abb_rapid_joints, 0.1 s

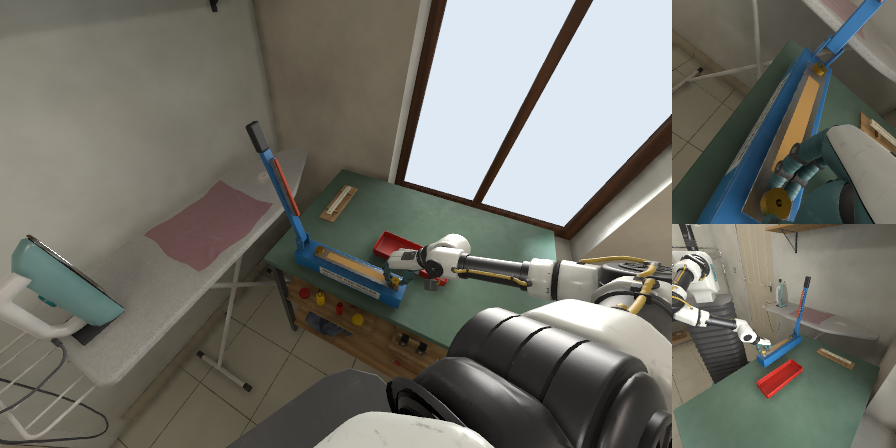R joints -37 69 108 73 -25 -22, 310 -431 97, 0 0 -100, 87 49 0, 19, tips 15 29 124, 24 63 126, 6 62 125, -10 43 56, -22 42 51. Torso joints 449. Base. Head -33 46. Camera 57 -49 792, 58 -37 -72, -54 -84 0
MoveAbsJ [-37.1,69.3,107.5,73.2,-24.8,-21.7], vmax, fine, tool0;
g_MoveTo 19.1;
Set_thumb [14.9,28.6,124.0];
Set_index [24.0,63.2,125.6];
Set_middle [5.9,62.0,125.5];
Set_ring [-10.0,43.0,55.7];
Set_little [-21.9,41.6,50.7];
Set_torso [448.6];
Set_base [0.0,0.0,0.0];
Set_head [-32.6,46.3];

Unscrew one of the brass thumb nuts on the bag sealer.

MoveAbsJ [-28.7,68.1,101.7,94.0,-38.4,-52.8], vmax, fine, tool0;
g_MoveTo 4.4;
Set_thumb [14.9,44.3,119.6];
Set_index [22.5,54.8,123.0];
Set_middle [5.7,54.2,122.2];
Set_ring [-9.9,42.6,56.0];
Set_little [-21.4,41.4,51.0];
